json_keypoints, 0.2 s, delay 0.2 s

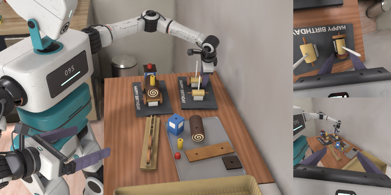R 400 -222 319, 21 91 -35, 98 -21 4, 128. L 441 609 46, -15 29 -94, -45 83 33, 61. Base. Camera 846 -671 929, -40 69 -60, 87 49 -2
{"right": {"points": [374.7, -331.4, 360.7, 327.9, -206.1, 316.2, 472.4, -237.3, 322.2]}, "left": {"points": [459.8, 574.0, 159.6, 423.2, 642.2, 59.5, 459.6, 575.2, 33.1]}, "base": [0.0, 0.0, 0.000]}

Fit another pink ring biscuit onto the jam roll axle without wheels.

{"left": {"points": [460.0, 574.2, 162.2, 423.2, 642.2, 61.9, 459.6, 575.3, 35.6]}}
